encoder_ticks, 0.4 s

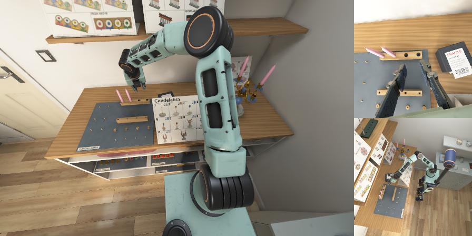R joints 2 43 47 90 -64 44 61, 631 295 224, 48 9 -87, 21 -98 1, 37. Torso joints 437. Base. Head -7 53. Camera -7 127 715, 60 -7 -80, -11 -99 0
2068,2542,2588,3075,1319,2547,2738,37,437,0,0,2048,1973,2649

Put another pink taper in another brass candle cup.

1955,2701,2566,2870,1292,2561,2643,37,438,0,0,2048,1973,2649
